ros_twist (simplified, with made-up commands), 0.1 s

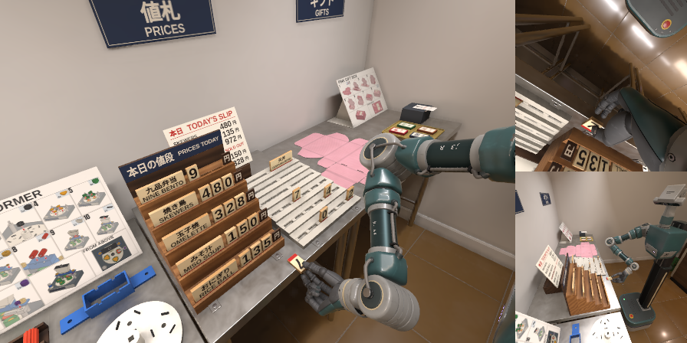R 388 3 -27, 99 0 -11, -11 0 -99, 22, tips 15 28 124, 24 65 126, 6 65 125, -10 40 66, -21 39 60. Base. Camera 152 292 519, 68 -49 -54, -63 -77 -9

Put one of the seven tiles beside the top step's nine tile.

twist: {linear: {x: 0.039, y: 0.001, z: -0.002}, angular: {x: 0.00, y: 0.00, z: 0.00}}
gripper: {position: 0.023}
thumb: {thumb_x: 0.000, thumb_y: 0.000, thumb_z: 0.000}
index: {index_x: 0.000, index_y: 0.000, index_z: 0.000}
middle: {middle_x: 0.000, middle_y: 0.000, middle_z: 0.000}
ring: {ring_x: 0.000, ring_y: 0.000, ring_z: 0.000}
little: {little_x: 0.000, little_y: 0.000, little_z: 0.000}
cmd_vel: {linear: {x: 0.000, y: 0.000}, angular: {z: 0.00}}
